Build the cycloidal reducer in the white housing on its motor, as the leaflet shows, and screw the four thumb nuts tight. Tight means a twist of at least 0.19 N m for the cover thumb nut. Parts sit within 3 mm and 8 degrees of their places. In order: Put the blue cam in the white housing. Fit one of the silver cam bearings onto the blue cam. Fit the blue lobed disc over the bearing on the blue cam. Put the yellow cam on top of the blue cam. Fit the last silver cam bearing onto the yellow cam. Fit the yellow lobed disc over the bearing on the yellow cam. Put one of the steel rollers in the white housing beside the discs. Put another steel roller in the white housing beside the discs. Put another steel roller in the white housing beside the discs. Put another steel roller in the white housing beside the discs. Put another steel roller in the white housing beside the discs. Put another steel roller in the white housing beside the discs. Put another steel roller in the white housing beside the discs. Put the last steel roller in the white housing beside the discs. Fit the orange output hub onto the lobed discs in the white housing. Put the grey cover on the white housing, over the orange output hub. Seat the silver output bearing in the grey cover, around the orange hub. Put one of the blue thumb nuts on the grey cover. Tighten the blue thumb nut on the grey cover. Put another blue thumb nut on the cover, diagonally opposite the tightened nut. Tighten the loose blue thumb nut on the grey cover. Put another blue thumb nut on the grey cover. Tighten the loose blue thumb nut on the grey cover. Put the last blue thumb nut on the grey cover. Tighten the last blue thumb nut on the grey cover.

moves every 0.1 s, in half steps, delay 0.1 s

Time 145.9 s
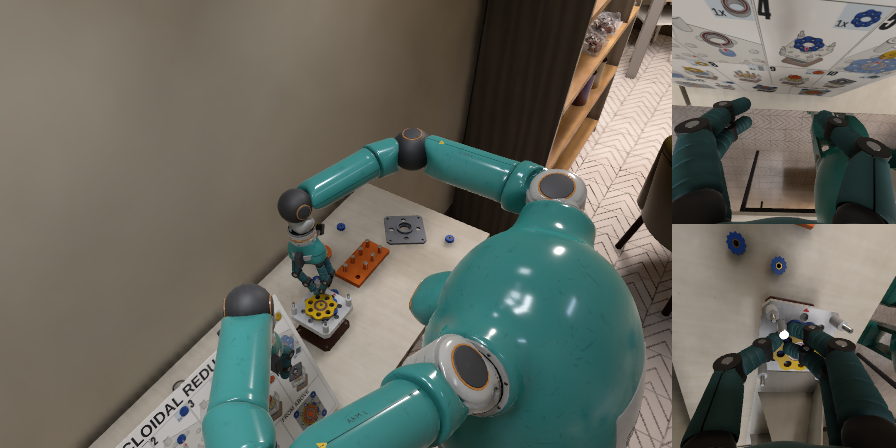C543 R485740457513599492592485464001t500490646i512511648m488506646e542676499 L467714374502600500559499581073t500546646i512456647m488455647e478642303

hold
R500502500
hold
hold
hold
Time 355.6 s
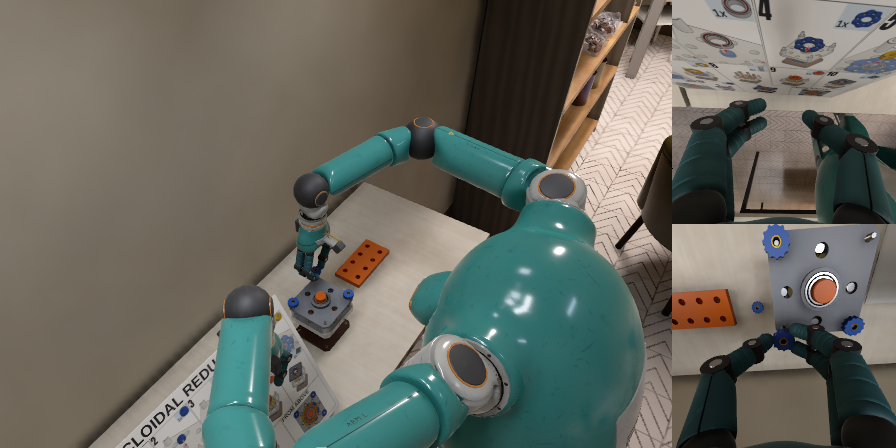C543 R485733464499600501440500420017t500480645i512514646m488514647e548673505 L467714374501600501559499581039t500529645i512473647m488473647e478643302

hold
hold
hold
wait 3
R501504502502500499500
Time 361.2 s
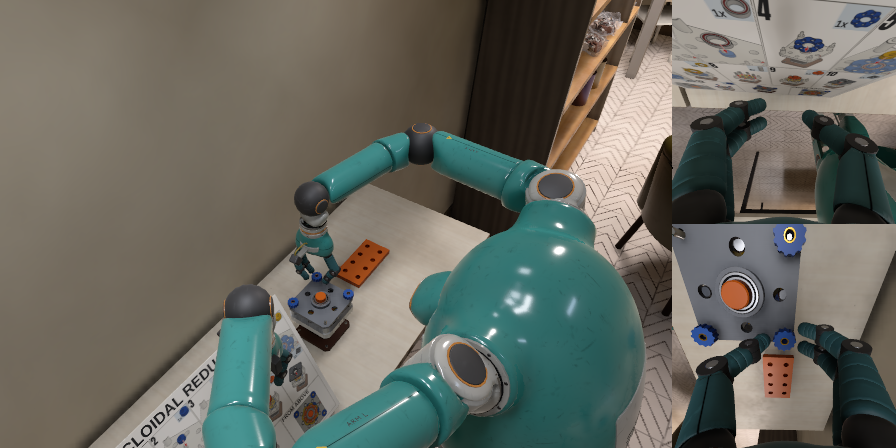C543 R486737464500600501405499533030t500476646i512523647m488523647e547676505 L467714374501600501559499581039t500529645i512473647m488473647e478643302

R500500500500390500500e501492502
R500500500500392500500
R500500500500392500500
R500500500500390500500
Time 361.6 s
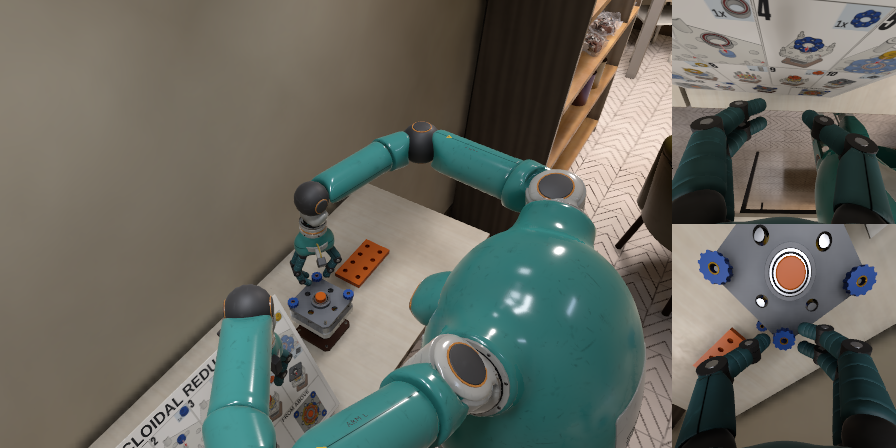C543 R485737464500600501412500453030t500476646i512523647m488523647e547676505 L467714374501600501559499581039t500529645i512473647m488473647e478644302

R501500502500390500500e503494501
R501500502500392500500
R500500500500392500500
R499502498500390500500
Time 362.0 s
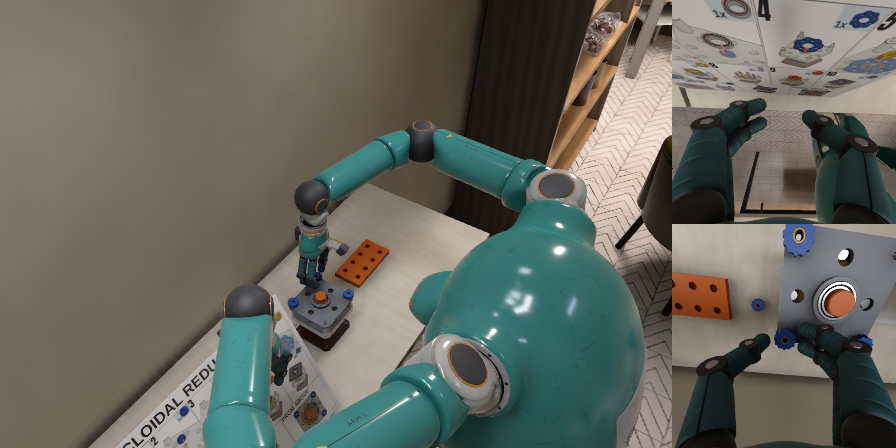C543 R486737465500600501474501403030t500476646i512523647m488523647e548675505 L467714374501600501559499581039t500529645i512473647m488473647e478643302

R498500501500390500500e498494501
R500500500500392500500
R500500500500392500500
R497498499500390500500
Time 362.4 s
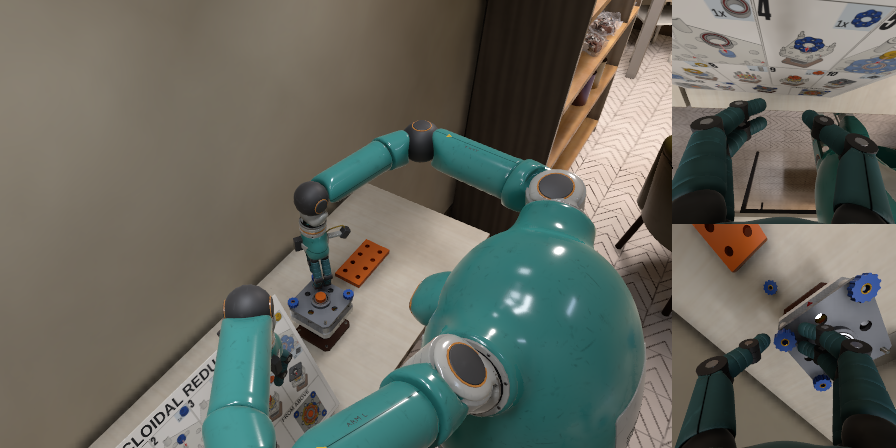C543 R485737465500600501553501415030t500476646i512523647m488523647e547675505 L467714374501600501559499581039t500529645i512473647m488473647e478644302

R499500498500390500500e499494498
R500500500500392500500
R500498500499392503500
R500500500498390501500
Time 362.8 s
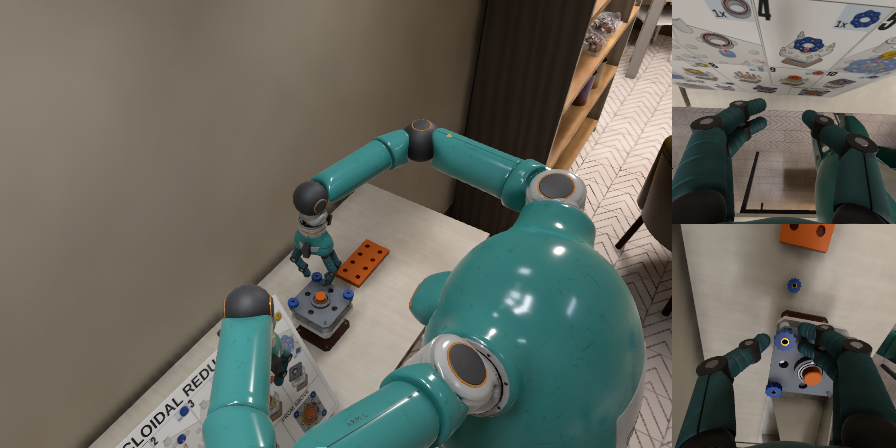C543 R485737464500600501598501481030t500476646i512523647m488523647e547674505 L467714374501600501559499581039t500529645i512473647m488473647e478643302

R500500500500390500500e499496498
R499500498501398502500
R499500498501436502500
hold
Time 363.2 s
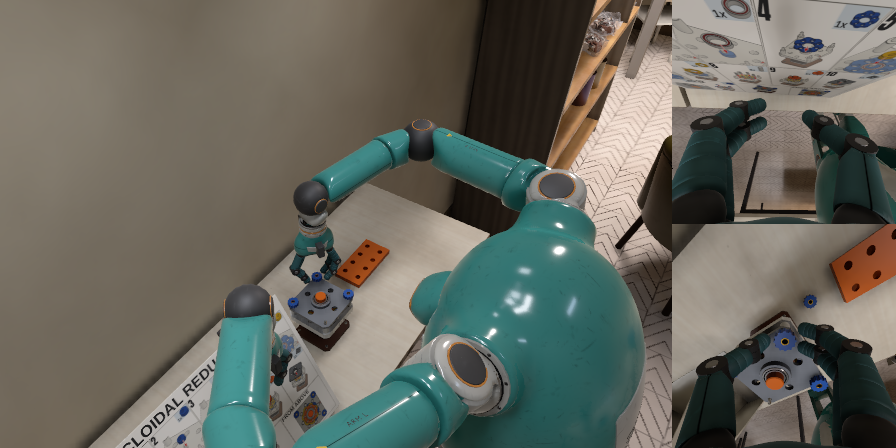C543 R485737464499600501588500548030t500476646i512523647m488523647e547674505 L467714374501600501559499581039t500529645i512473647m488473647e478643302

hold
hold
Rt500505500i500494500m500495500
R500500500500502500500
R500500500500504500500t500505500i500494500m500495500
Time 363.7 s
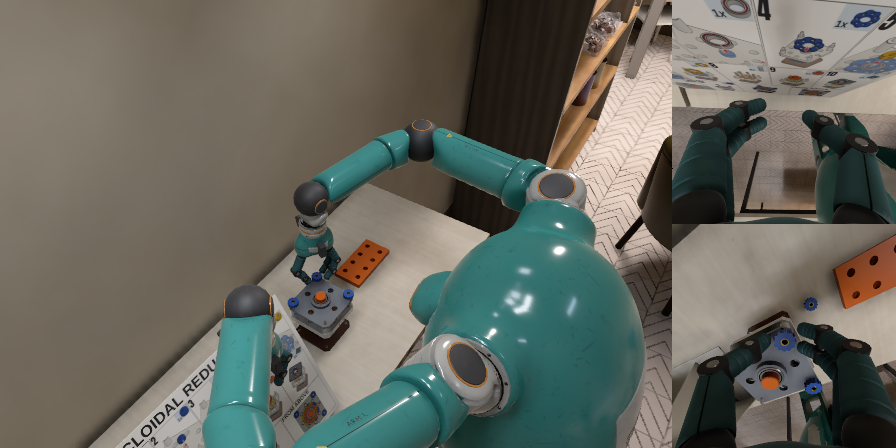C543 R485737464499600501588500548023t500479646i512520647m488520647e547674505 L467714374501600501559499581039t500529645i512473647m488473647e478643302

R500500500500506500500t500505500i500494500m500495500
R500500500500510500500t500501500i500494500m500495500
R500500500499518498500i500494500m500495500
R500500500499542498500t500504499i500497499m500498499
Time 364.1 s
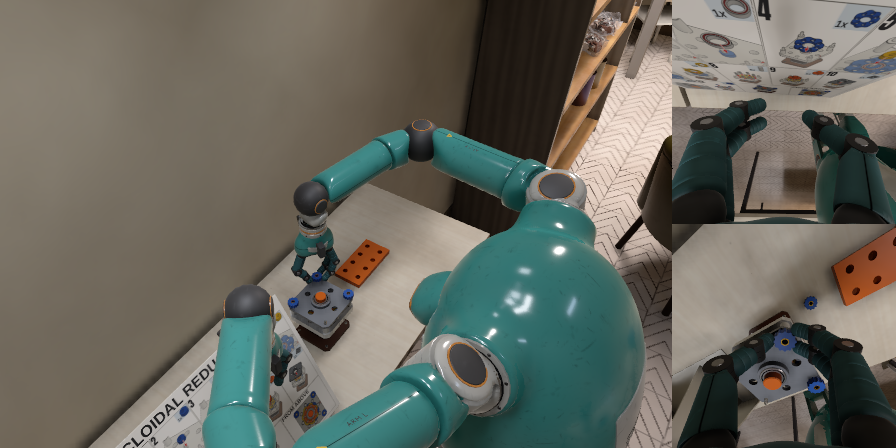C543 R485737464500600501591500541018t500480646i512515648m488516647e547674505 L467714374501600501559499581039t500529645i512473647m488473647e478643302

R500500500500568500500t500509497i500496498m500496498
R500500500500588500500t500513495i500493497m500493497e501496502
R500500500500600500500t500513495i500492497m500492497
R500500500500604500500i500492497m500491497
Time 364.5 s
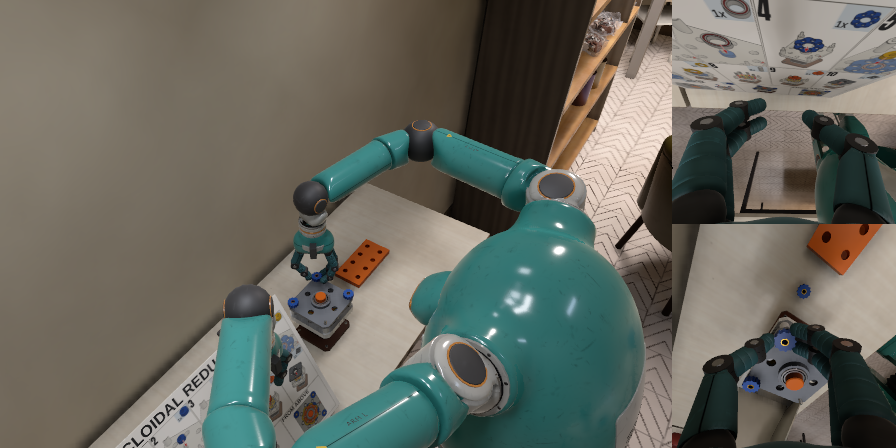C543 R485737465500600501598500480016t500483645i512515647m488516647e547674505 L467714374501600501559499581039t500529645i512473647m488473647e478643302

R502498499500604500500
R502498499500604500500
R500500500500606500500e500496500
R500498500499606498500
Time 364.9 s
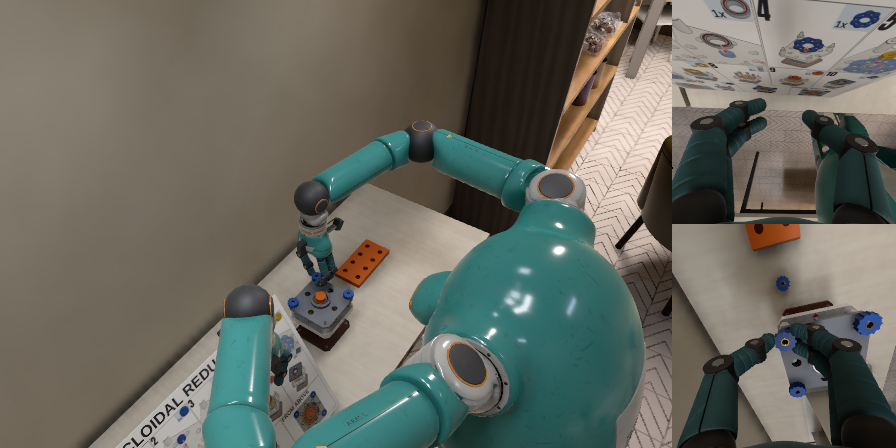C543 R485737465499600501555501416015t500483645i512515647m488516647e548675505 L467714374501600501559499581039t500529645i512473647m488473647e478643302

R500498500499606498500
R500500500500604500500
R500498500500604500500
R500498500500606500500e500498500
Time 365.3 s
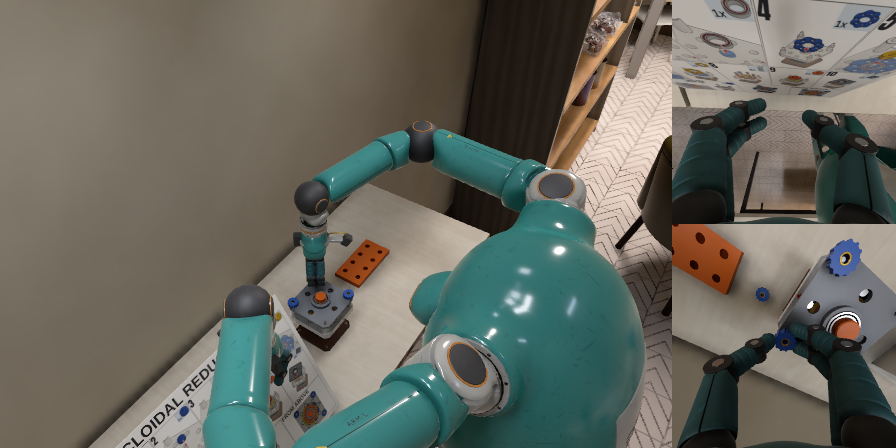C543 R486737465499600501479501402015t500483645i512515647m488516647e548675505 L467714374501600501559499581039t500529645i512473647m488473647e478643302

R499498498500606500500
R500498500500604500500
R500498500499604498500
R500498500499606498500e499498498
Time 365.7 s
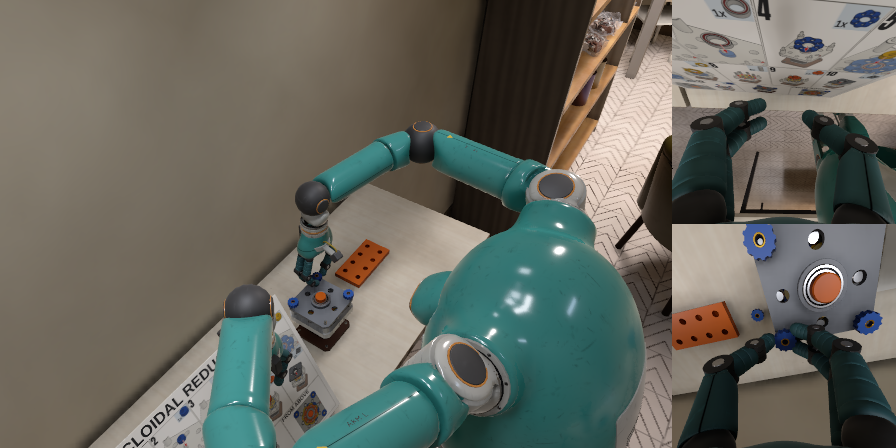C543 R486737464500600501416500446015t500483645i512515647m488516647e548676505 L467714374501600501559499581039t500529645i512473647m488473647e478643302

R498498501500606500500
R498498501500606500500
R500498500500606500500
R498498501500604500500
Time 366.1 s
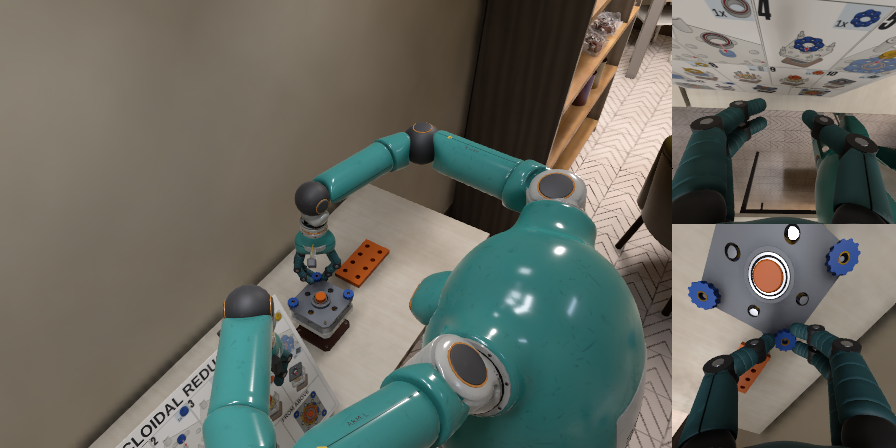C543 R486737464499600501402499522015t500483645i512515647m488516647e548676505 L467714374501600501559499581039t500529645i512473647m488473647e478643302

R498498501499604498500e497498499
R498498501499606498500
R498498501502606499500
R501498502502604499500
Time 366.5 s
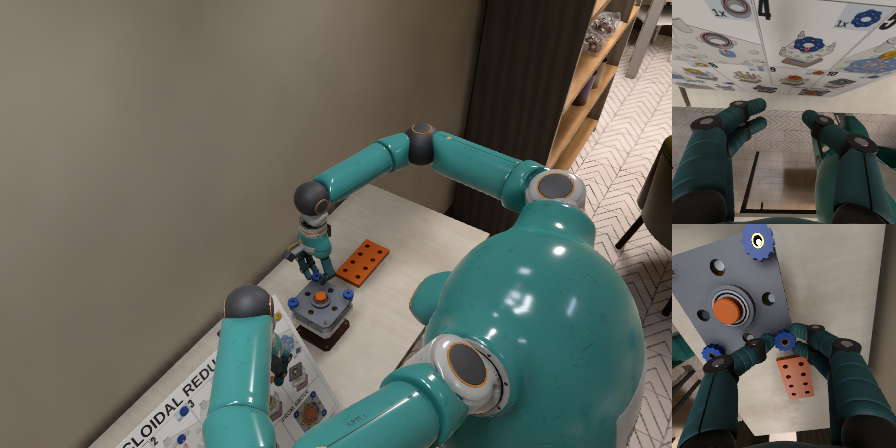C543 R485737464500600501447499585016t500482646i512514647m488516647e547677505 L467714374501600501559499581039t500529645i512473647m488473647e478643302

R501498502500604500500
R501498502500606500500e501498502
R501498502499606498500
R501498502499606498500
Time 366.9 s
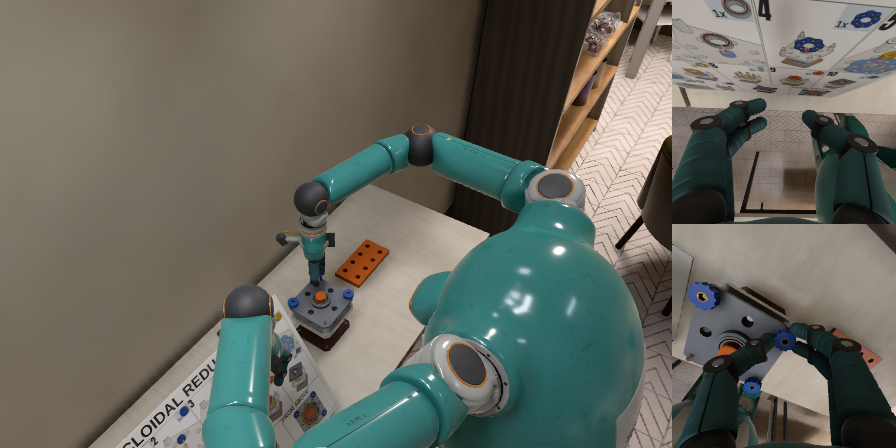C543 R485737464500600501523499597016t500482646i512514647m488516647e547678505 L467714374501600501559499581039t500529645i512473647m488473647e478644302

R501498502500598500500
R500498500500560500500
R500498500500522500500
hold
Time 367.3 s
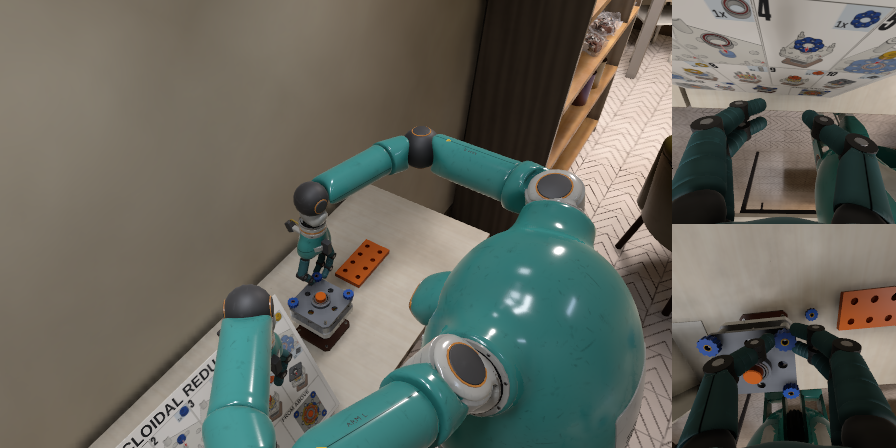C543 R485737464500600501565500576016t500482646i512514647m488516647e547679505 L467714374501600501559499581039t500529645i512473647m488473647e478644302

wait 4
R502496499
hold
hold
R502496499500498500500t500509497i500494498m500493498
R500496500500494500500t500503499i500498499m500498499
